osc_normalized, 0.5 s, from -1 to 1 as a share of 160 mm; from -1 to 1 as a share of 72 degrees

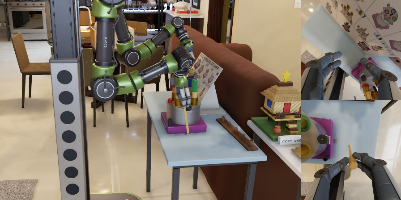R 399 -115 951, 19 -6 -98, 21 -97 10, 8, tips 0 -12 145, 12 12 146, -12 13 146. L 490 359 1010, 0 1 -100, 70 -72 -1, 45, tips 0 32 146, 12 -30 147, -12 -31 147. Base. Camera 103 -1559 1501, 9 94 -34, 100 -9 1

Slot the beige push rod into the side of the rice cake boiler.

[-0.192, 0.247, 0.156, 0.136, 0.110, -0.043, 1.00, 0.000, 0.000, 0.000, 0.000, 0.000, 0.000, 0.000, 0.000, 0.000, 0.000, 0.000, 0.000, 0.000, 0.000, 0.000, 0.28, 0.000, 0.000, 0.000, 0.000, 0.000, 0.000, 0.000, 0.000, 0.000, 0.000, 0.000, 0.000]
